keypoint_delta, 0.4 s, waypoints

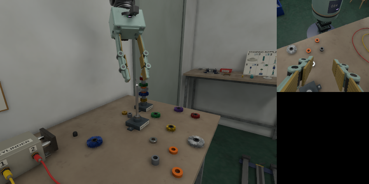R -10 95 511, 16 86 -49, -93 -2 -36, 56. Camera 351, -1 30 95, 100 2 0

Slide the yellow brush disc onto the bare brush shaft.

R582554508398493438400489550
